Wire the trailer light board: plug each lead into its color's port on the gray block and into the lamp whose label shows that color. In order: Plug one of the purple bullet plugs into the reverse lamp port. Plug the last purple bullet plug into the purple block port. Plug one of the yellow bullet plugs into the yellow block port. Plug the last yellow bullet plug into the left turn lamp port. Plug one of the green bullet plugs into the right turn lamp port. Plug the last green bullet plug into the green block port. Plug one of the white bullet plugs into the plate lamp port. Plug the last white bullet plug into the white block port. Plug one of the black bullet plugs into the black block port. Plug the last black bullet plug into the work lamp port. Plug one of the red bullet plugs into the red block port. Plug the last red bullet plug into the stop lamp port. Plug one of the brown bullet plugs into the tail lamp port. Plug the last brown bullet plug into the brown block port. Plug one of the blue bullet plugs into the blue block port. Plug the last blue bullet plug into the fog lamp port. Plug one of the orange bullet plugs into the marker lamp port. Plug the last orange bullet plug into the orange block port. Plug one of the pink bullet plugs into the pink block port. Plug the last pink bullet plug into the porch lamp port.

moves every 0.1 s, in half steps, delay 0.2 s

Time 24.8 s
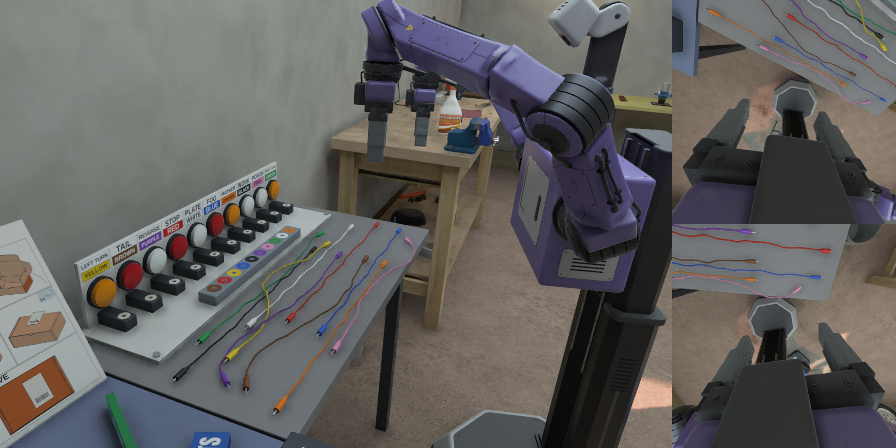C523 R557579576500600500513500599094e614543634 L521563483500600500513500599094e583532432

hold
R500496500 L500496500
R500486500e500486500 L500486500e500486500
R500470500e500470500 L500470500e500470500
R500454500e500454500 L500454500e500454500
R502442499e501446497 L502442499e501446504
R502436499e503442497 L502436499e502444506
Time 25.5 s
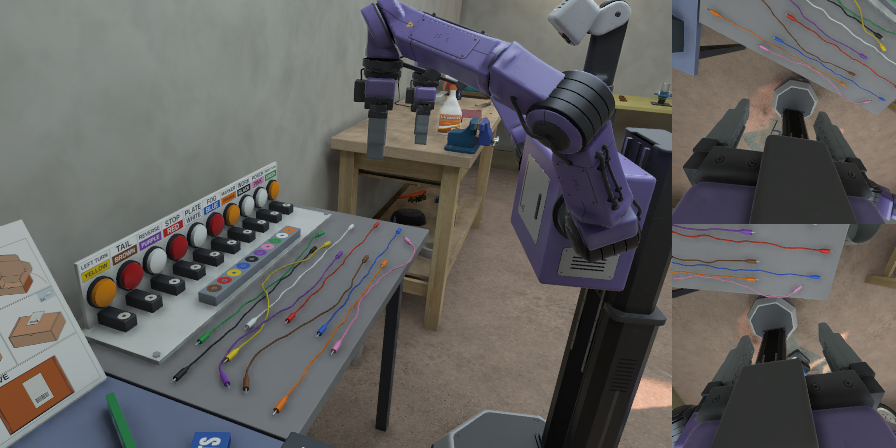C523 R557576576500600500513500599094e614539634 L521560483500600500513500599094e583528432

R500438500e501444497 L500438500e501444504
R500444500e500446500 L500444500e501446502
R500448500e500448500 L500448500e500446500
R500450500e500448500 L500450500e500448500
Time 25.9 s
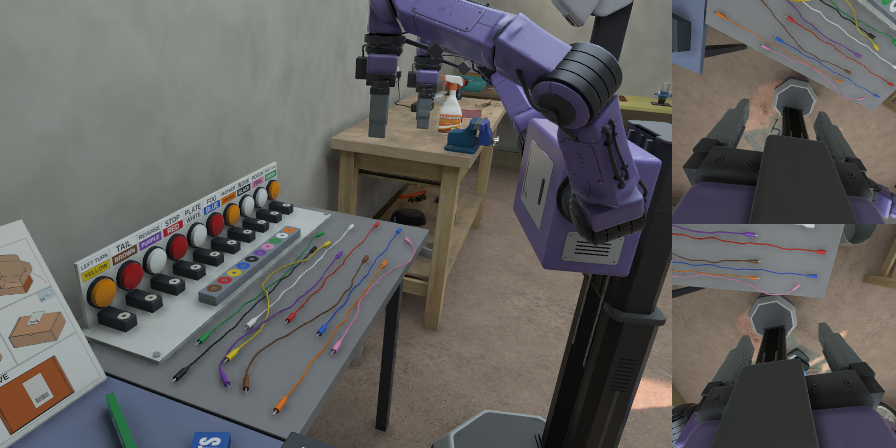C523 R557565575500600500513500599094e614529634 L521549483500600500513500599094e583519432

R500448500e500448500 L500448500e500448500
R500446500e500448500 L500446500e500448500
R500450500e500448500 L500450500e499448498
R500450500e500448500 L500450500e499448498
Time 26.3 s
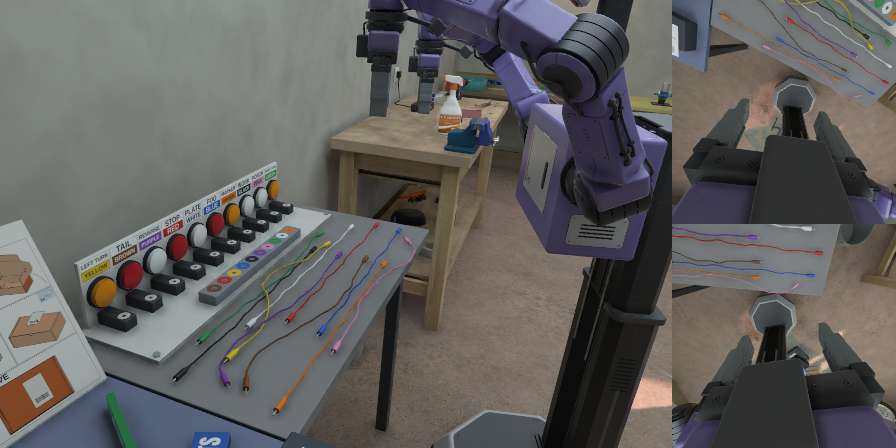C523 R557556576500600500513500599094e614520634 L521541483500600500513500599094e583510433

R500450500e500448500 L500448500e499448498
R500450500e499450503 L500450500e499448498
R500460500e498456505 L500460500e497454493
Re498472505 Le498470494
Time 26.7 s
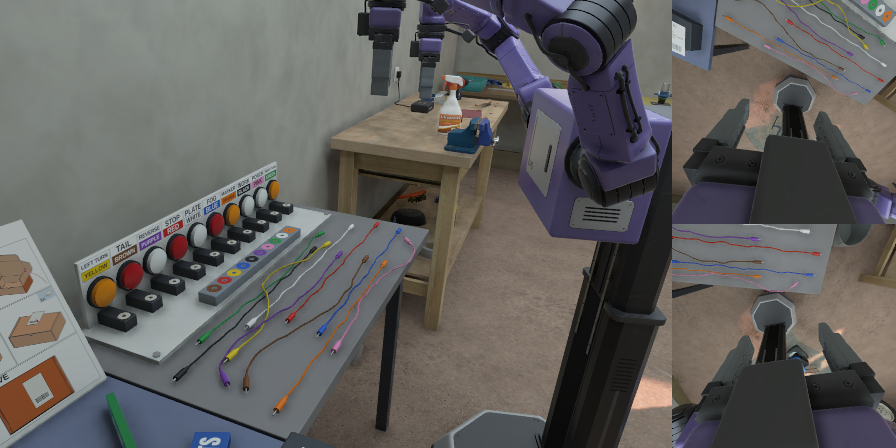C523 R557548576500600500513500599094e614511634 L521532483500600500513500599094e583501432

hold
hold
R500498500 L500498500
hold
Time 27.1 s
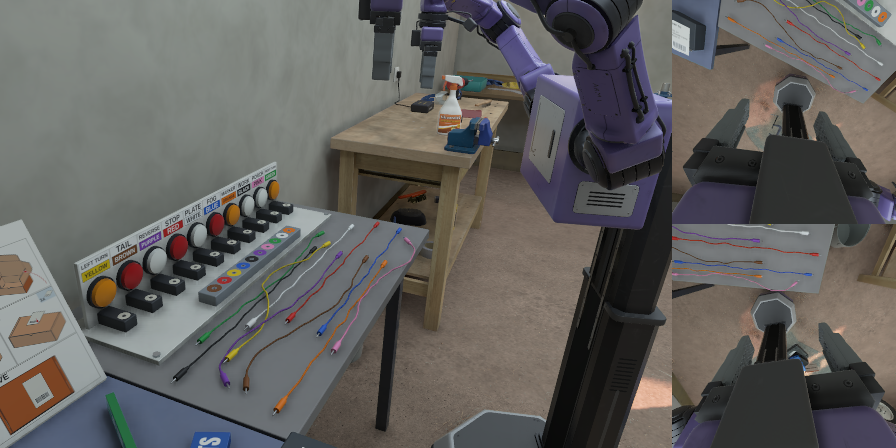C523 R557544575500600500513500599094e614508634 L521528483500600500513500599094e582497432

hold
hold
B500500502
B500500510
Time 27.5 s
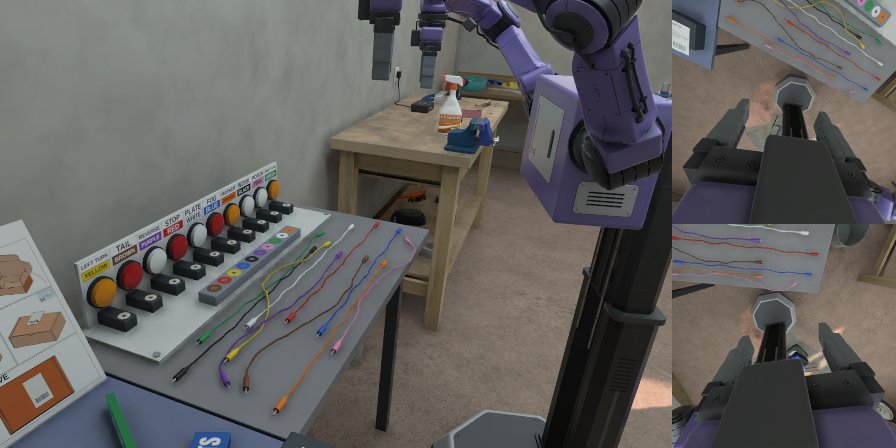C523 R557544575500600500513500599094e614508634 L521528483500600500513500599094e583497432

B500500523
R499500498 L501500497 B500500538
B500500551
R500500494 L502500493 B500500562
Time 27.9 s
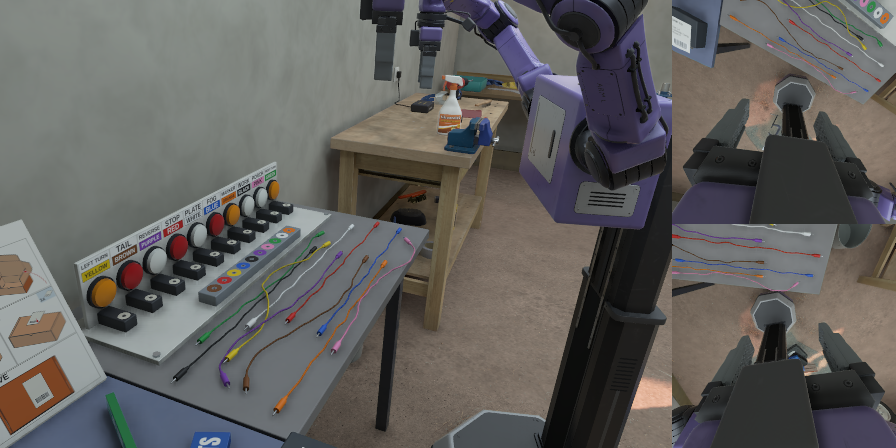C523 R555544572500600500509500600094e607508632 L523528479500600500509500600094e588497428

B500500571
B500500576
B500500579
R500498500 L502500499 B500500579
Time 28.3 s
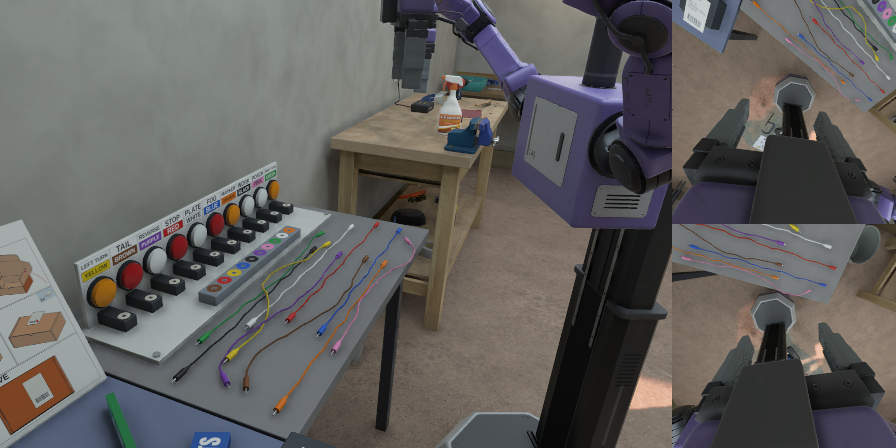C523 R546544554500600500490500600094e586508622 L532528456500600500490500600094e606497418

B500500578
B500500573
B500500565
B500500555
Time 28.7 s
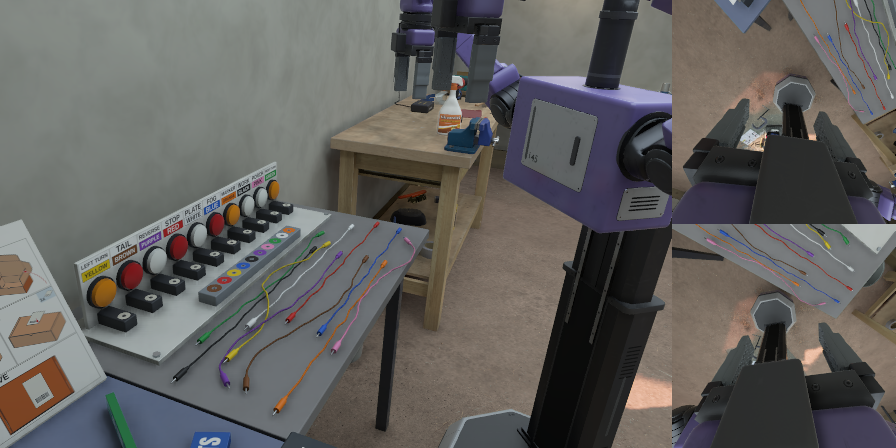C523 R541544531500600500468500595094e565507606 L549528432500600500468500595094e629497412

L499498503 B500500543
R500500504 B500500530
L497498503 B500500516
R500500504 L498500505 B503500505
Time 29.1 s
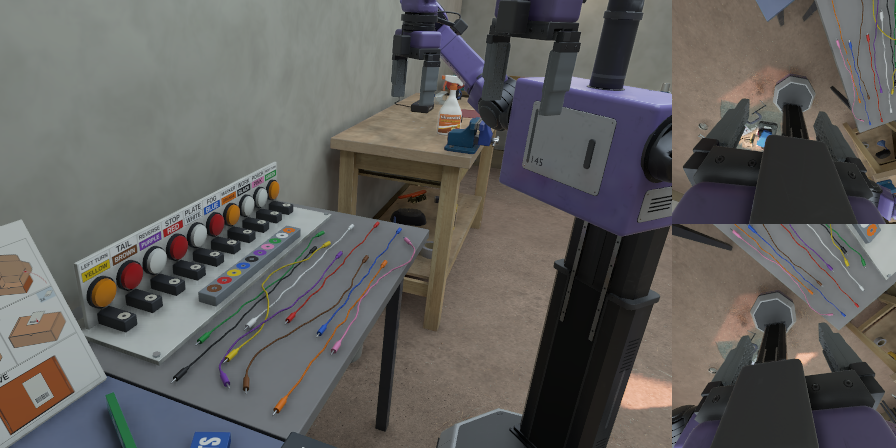C523 R540544515500600500455500589094e554507595 L563528419500600500455500589094e643497411

B513500499
B526500499
B539500499
L486506491 B549500500
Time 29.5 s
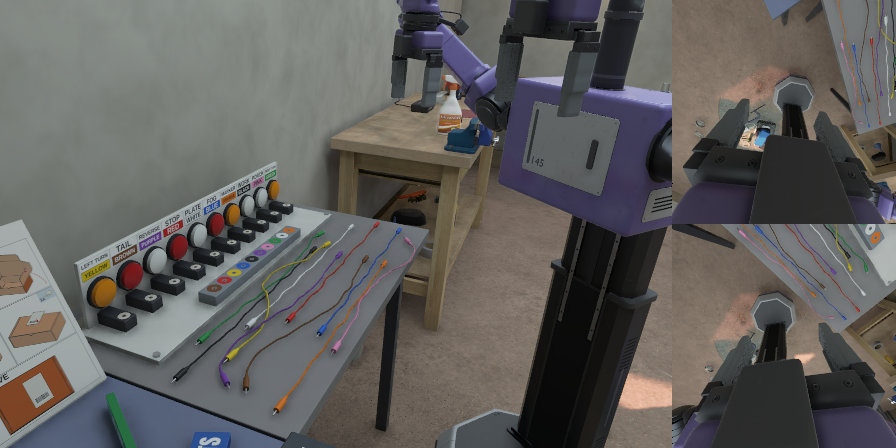C523 R539543513499600500453500588094e549508592 L563527417499600500453500588094e640497409

B558500500
B564500500
B568500499
B568500499
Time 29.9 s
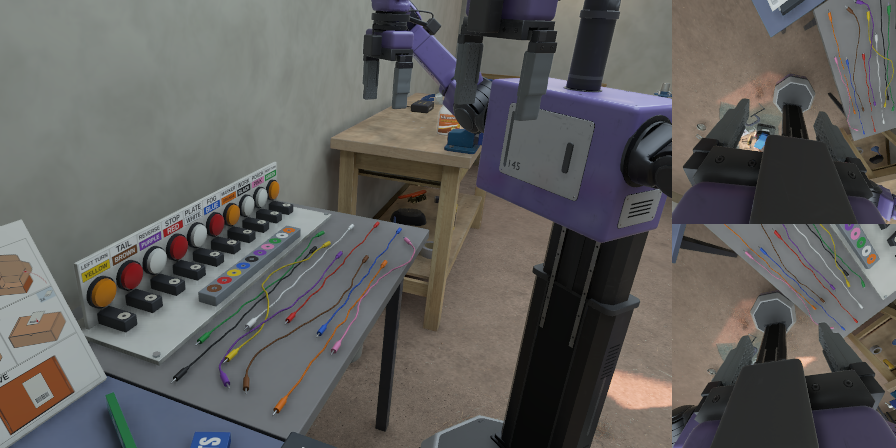C523 R519544502500600500453500588094e529508582 L543528406500600500453500588094e620497398

B565500500
B559500500
B551500500
B541500500
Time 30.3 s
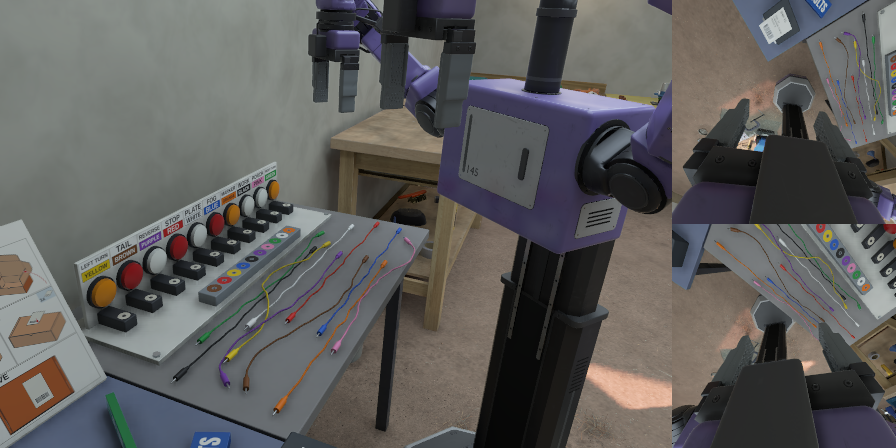C523 R494544490500600500453500588094e505508569 L518528394500600500453500588094e596497386

B529500500
B516500500
B506500497
B500500490
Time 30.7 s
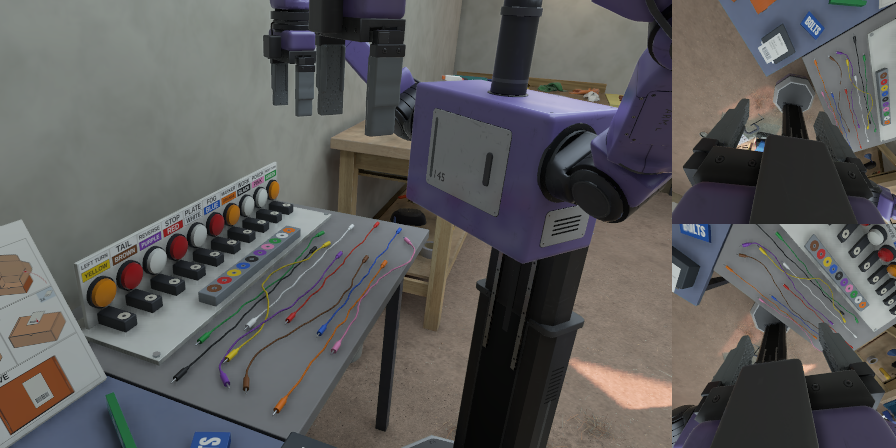C523 R480544482500600500453500588094e494508563 L504528386500600500453500588094e584497380

B499500479
R501500504 B499500468
L494500502 B500500457
L493502503 B500500447
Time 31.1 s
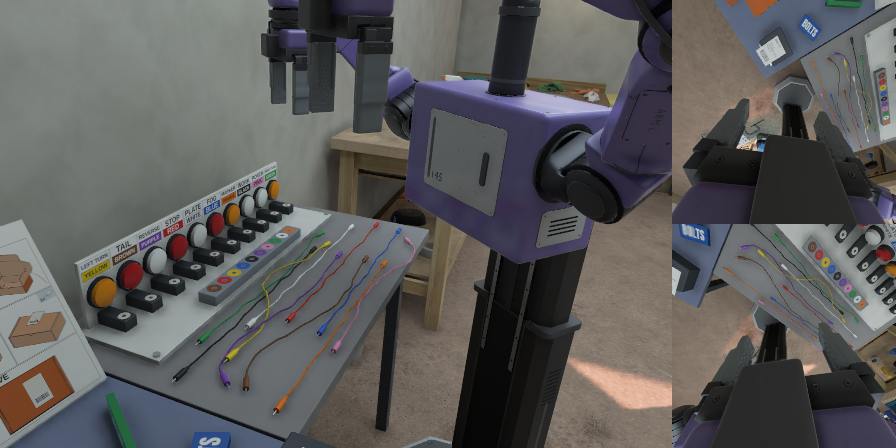C523 R481543486500600500457500590094e498508568 L501528390500600500457500590094e579497380

R497500503 B501500438
B500500431
R503498503 L501498504 B500500425
B500500421
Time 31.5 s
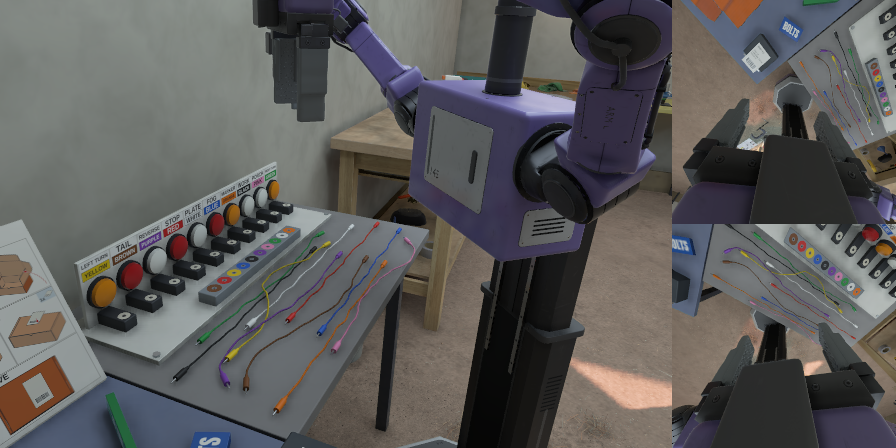C523 R481544503500600500471500596094e513508582 L486528404500600500471500596094e561497383

B500500418
B500500416
R501500502 B500500416
B500500417
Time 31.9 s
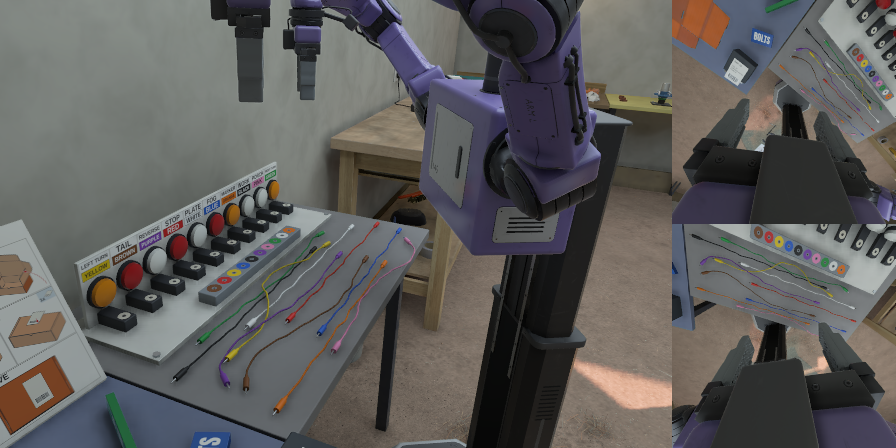C523 R488544527500600500494500600094e537508597 L470528430500600500494500600094e537497392

B500500421
B500500425
B500500432
R499500496 B500500439
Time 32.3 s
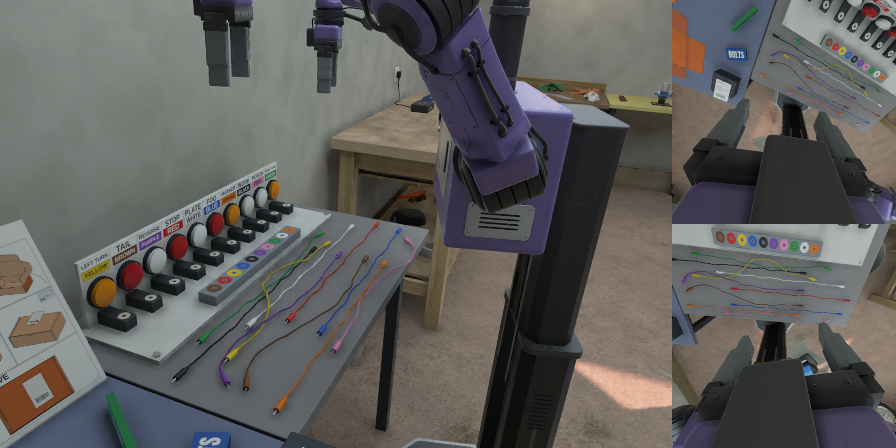C523 R500544549500600500517500599094e563508605 L460528458500600500517500599094e517497405

B500500449
L501500497 B500500458
L500500496 B500500469
B500500479
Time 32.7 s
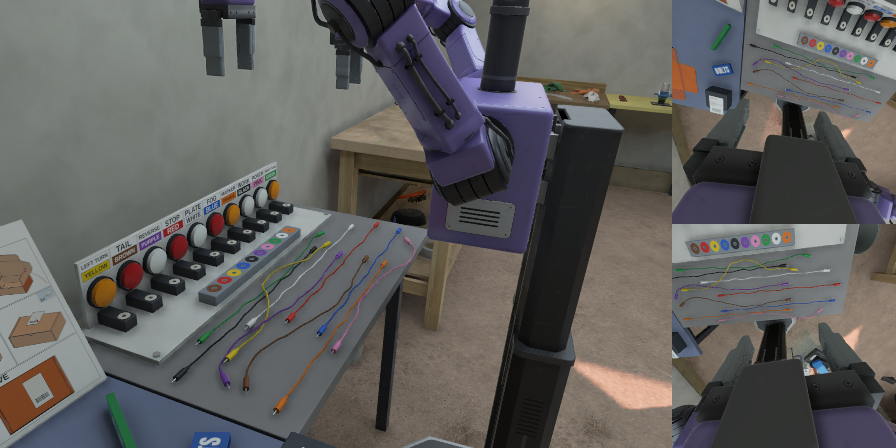C523 R511544562500600500533500594094e581508607 L457528480500600500533500594094e505497417

hold
R497500497 L499500496
hold
hold
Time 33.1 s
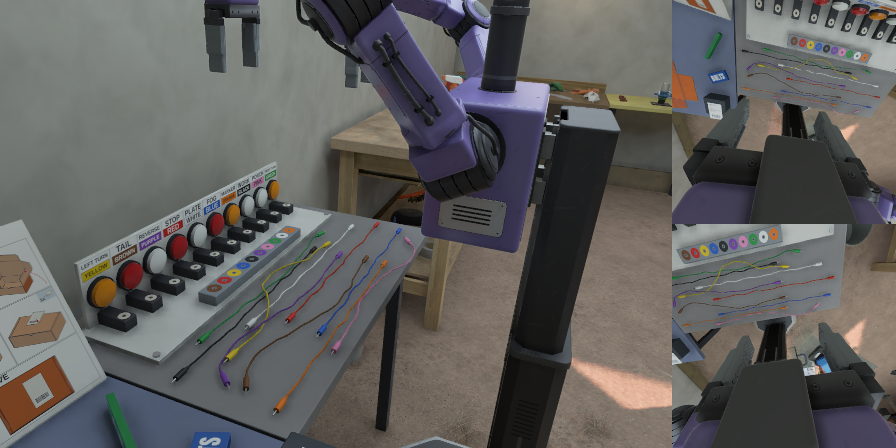C523 R515544566500600500538500592094e586508607 L457528486500600500538500592094e503497420

hold
hold
R500508500501494497460 L501510497497502497460
R499520496503488492460 L500522489495504493460
